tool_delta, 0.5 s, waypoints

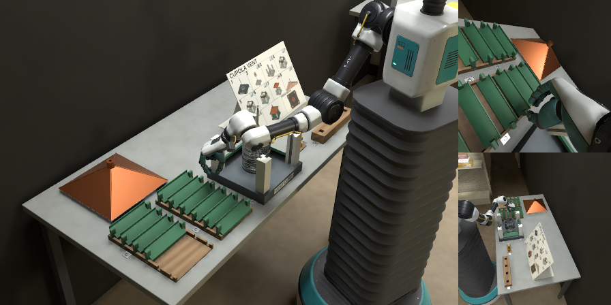R -47 1104 1430, 3 100 -1, -98 4 22, 15, tips 15 32 124, 24 61 126, 6 62 125, -10 40 66, -22 39 60. Base. Camera 1222, 0 58 81, 100 -1 0

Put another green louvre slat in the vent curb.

R506497510496500511501t500499500i500500500m500500501r500500500l500500500 B500500500
